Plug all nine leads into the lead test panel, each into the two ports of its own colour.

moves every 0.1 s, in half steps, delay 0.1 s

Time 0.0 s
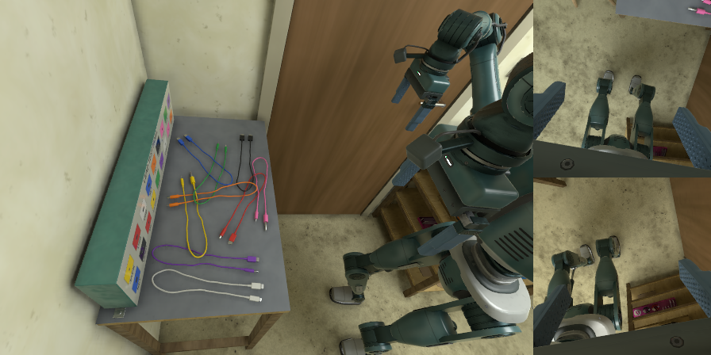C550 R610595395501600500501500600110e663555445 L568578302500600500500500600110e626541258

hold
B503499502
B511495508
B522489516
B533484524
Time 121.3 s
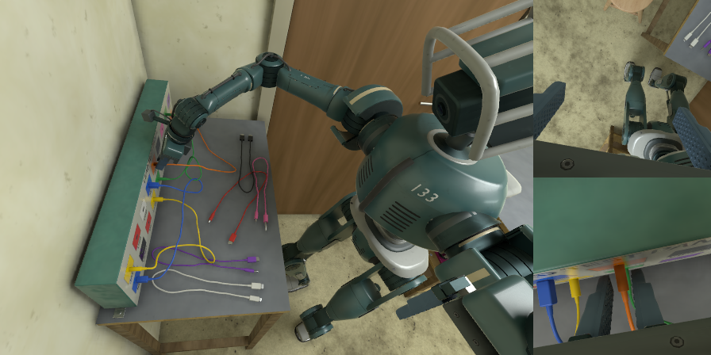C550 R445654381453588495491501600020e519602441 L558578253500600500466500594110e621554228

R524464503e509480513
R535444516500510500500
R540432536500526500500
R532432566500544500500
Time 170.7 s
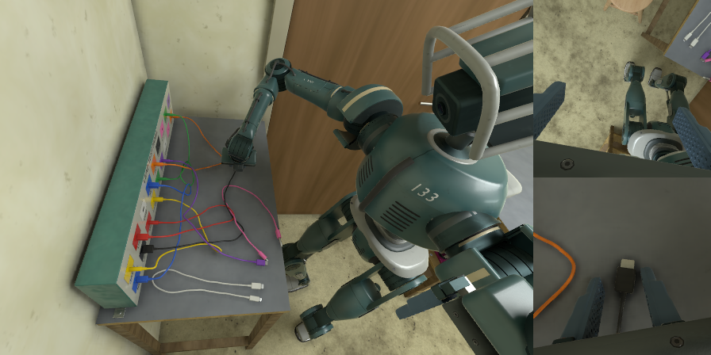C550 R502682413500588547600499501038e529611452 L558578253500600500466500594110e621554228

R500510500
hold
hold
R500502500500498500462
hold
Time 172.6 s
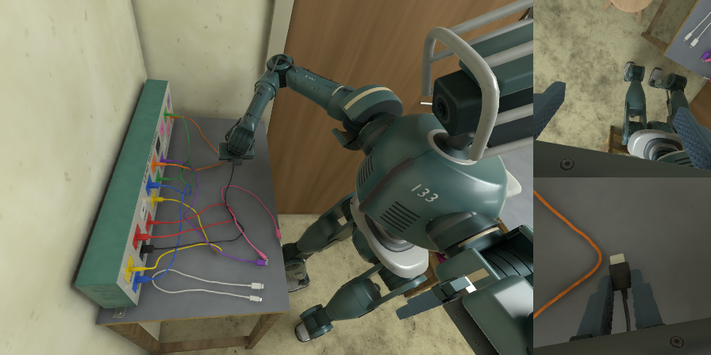C550 R496672411489588546597500523019e530607454 L558578253500600500466500594110e621555228

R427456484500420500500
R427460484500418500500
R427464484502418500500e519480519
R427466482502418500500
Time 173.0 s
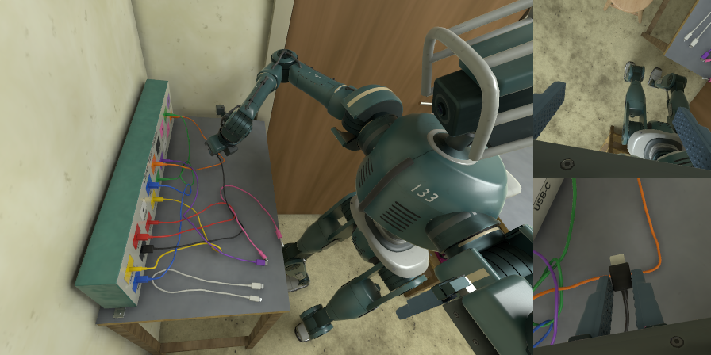C550 R480662408466588532570501572020e533604456 L558578253500600500466500594110e621555228

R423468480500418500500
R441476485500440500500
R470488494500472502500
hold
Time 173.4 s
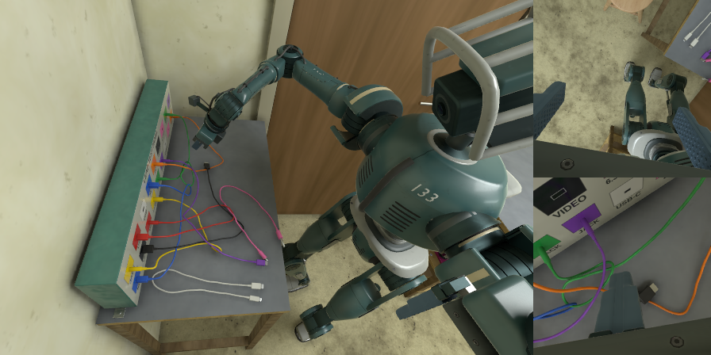C550 R466655405453588510524501597000e536602459 L558578253500600500466500594110e621554228

hold
R522504503500512500530
R542510506500528500500
R554516509500550500500
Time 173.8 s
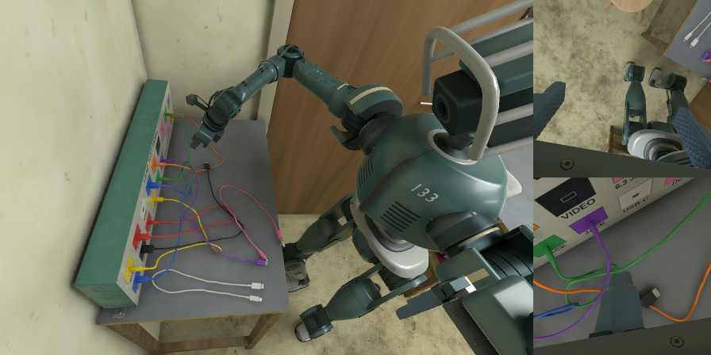C550 R466655405453587510523501597000e536602459 L558578253500600500466500594110e621554228

R549518511500568500500
R528524508500576498500
R504530504500580500500
R492538504500580500500e445508445
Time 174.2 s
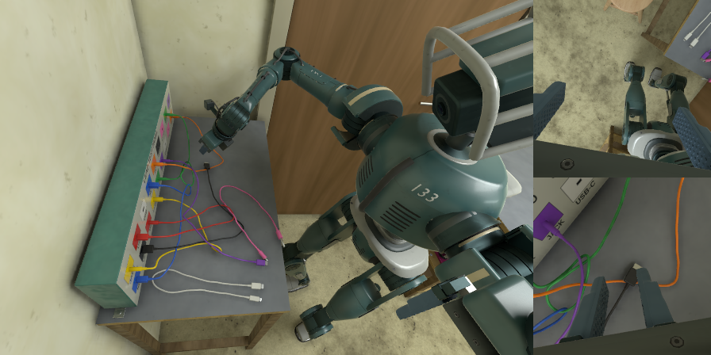C550 R475659407462588529562501579030e532603456 L558578253500600500466500594110e621554228

R492544502498578500500
R494544502498572500500
R498548500500560500500
R500548500500542500500
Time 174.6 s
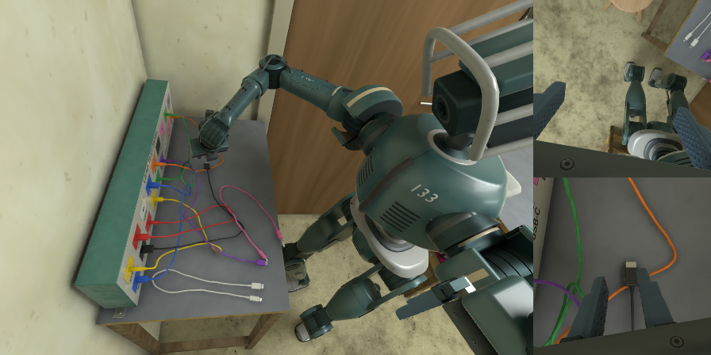C550 R474667407483588544594501534030e522606445 L558578253500600500466500594110e621555228

R502544500500524500500
R502526500498510500500
R500510500
hold
